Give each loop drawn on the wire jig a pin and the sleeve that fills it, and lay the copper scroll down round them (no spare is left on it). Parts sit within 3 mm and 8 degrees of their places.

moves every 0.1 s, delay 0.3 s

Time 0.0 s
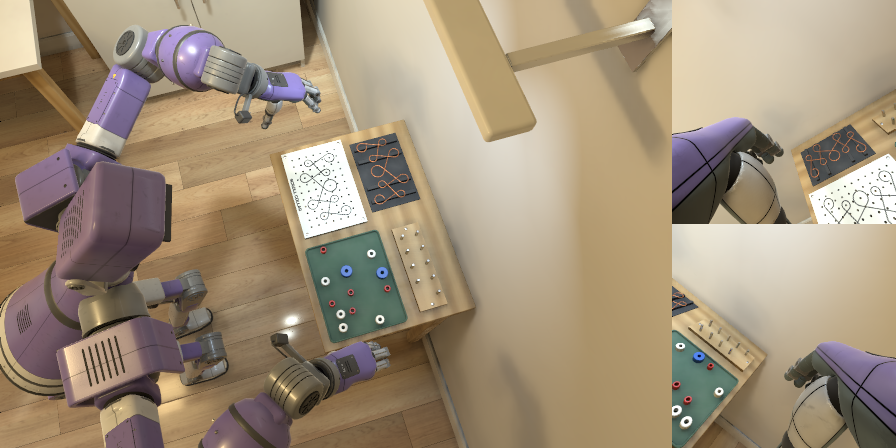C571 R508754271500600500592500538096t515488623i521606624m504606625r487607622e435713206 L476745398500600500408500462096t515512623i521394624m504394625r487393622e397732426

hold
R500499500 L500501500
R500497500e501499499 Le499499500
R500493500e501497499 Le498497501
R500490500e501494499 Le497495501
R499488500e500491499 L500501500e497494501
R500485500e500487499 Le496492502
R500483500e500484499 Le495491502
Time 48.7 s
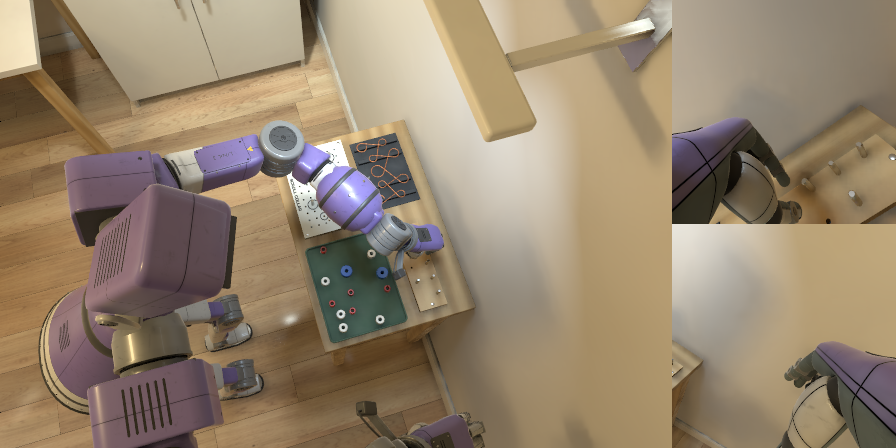C571 R540724242500600500596500528096t515488623i521606624m504606625r487607622e460683185 L556808338500600500404500471009t516471624i516436625m506457574r490460566e472744373

hold
hold
hold
L500502500t500495500i500503500
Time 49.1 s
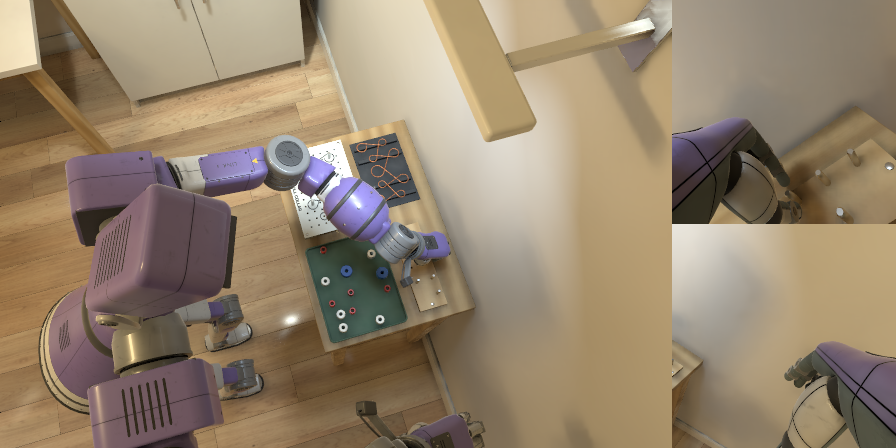C571 R540724242500600500596500528096t515488623i521606624m504606625r487607622e460683185 L558813337500600500404500471009t516471624i516436625m506457574r490460566e473746370

L501504501
L500504500t500495500i500504500
L500502500t499495500i500504500
Lt499495500i500504500
Lt499495500i500504500
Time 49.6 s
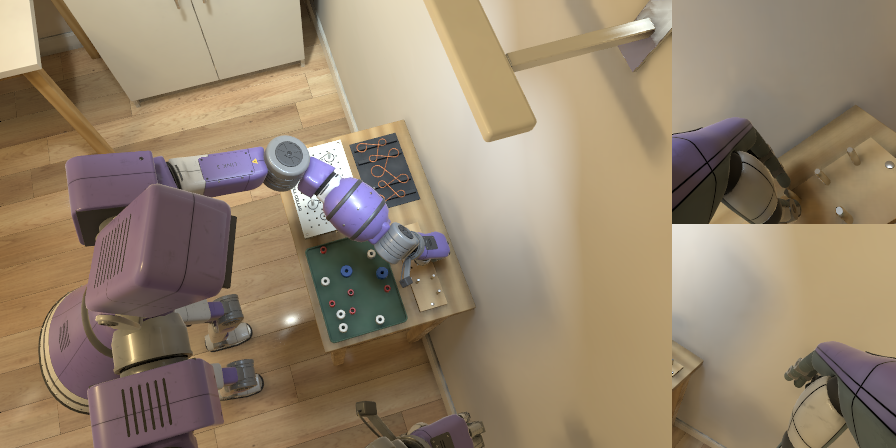C571 R540724242500600500596500528096t515488623i521606624m504606625r487607622e460683185 L558814337500600500404500471004t516467625i516439625m506457574r490460566e473747370

Lt500497500i500504500
L500499500t501496499i501503499
L500494500t501492497i501507497m500499498r500500498
L500487500t502488495i502510495m500500497r500500497
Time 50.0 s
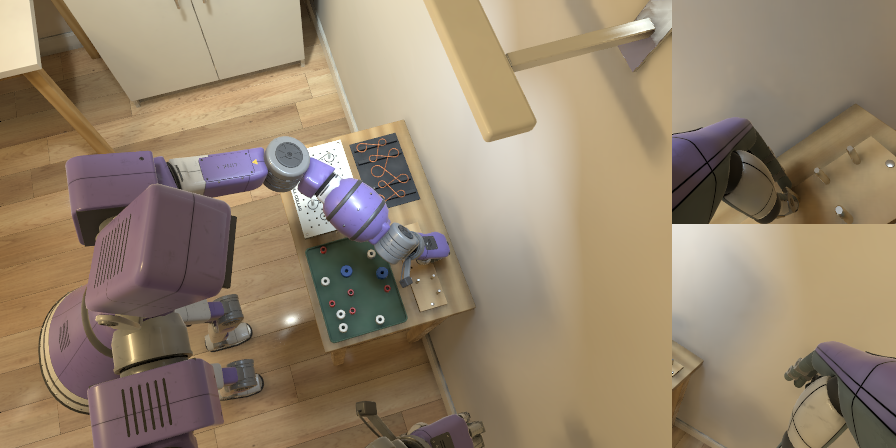C571 R540724242500600500596500528096t515488623i521606624m504606625r487607622e460683185 L558815337500600500404500471000t515463625i516442626m506457574r490460566e473747370

L497477503t501489496i502510496m500500497
L492471507t501489496i502511496m500500497r500500497
L480476518m500500497r500500497
L468486529i501511497m500500497e478490542
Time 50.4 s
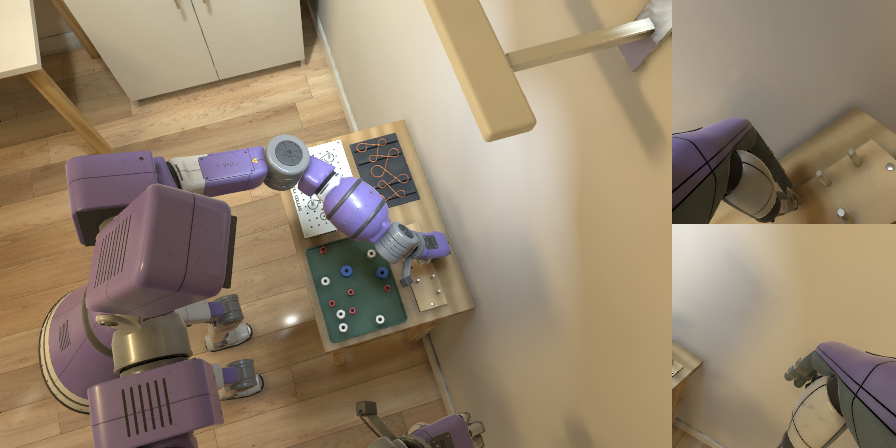C571 R540724242500600500596500528096t515488623i521606624m504606625r487607622e460683185 L558811337500600500404501471000t515461624i516443625m506456572r490459564e473744372

L461495535m500500497r500500497e471493546
L459499536e467495543
L459501536m500500497r500499497
L460501536
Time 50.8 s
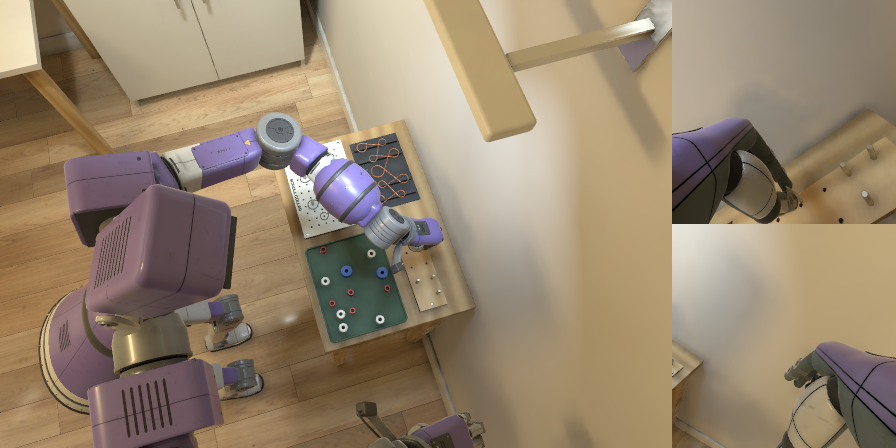C571 R540724242500600500596500528096t515488623i521606624m504606625r487607622e460683185 L548802346501600501404501471000t515461624i516443625m506456568r490459561e464740388

L459502536m500500497r500499498
L459501536
L460500535e457490527
L460500536i502511496m500499499r500499499e456488524
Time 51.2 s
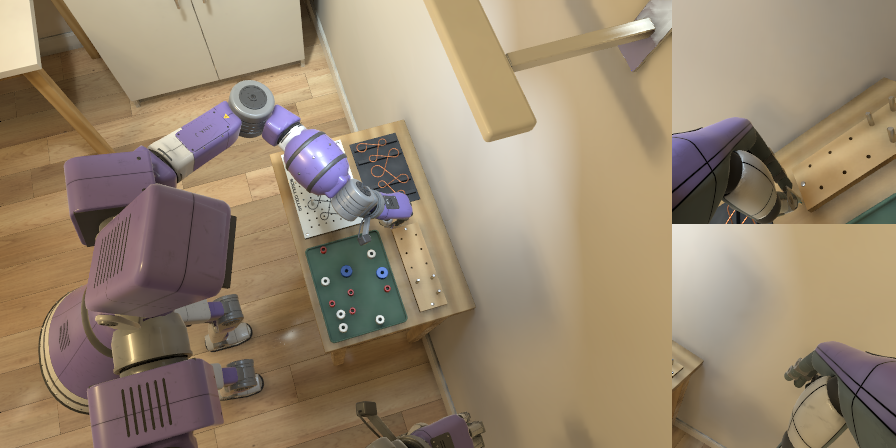C571 R540724242500600501596500528096t515488623i521606624m504606625r487607622e460683185 L529802363501600501404501471000t515461624i516443625m506456565r490458557e448739404

L461500535e454488521
L460501535
L463501532
L469504528
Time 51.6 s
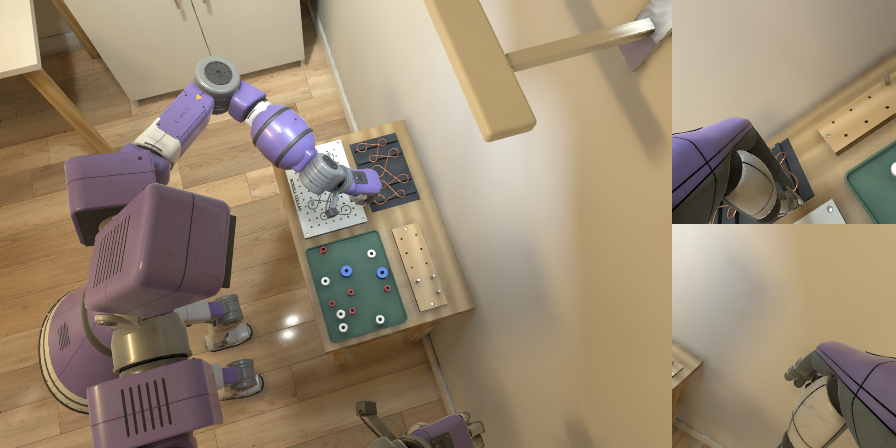C571 R540724242500600500596500528096t515488623i521606624m504606625r487607622e460683185 L514802376501600500404501471000t515461624i516443625m506455563r490458556e428735414

L478510520
L485517513500500501500
L494520506
L498519502
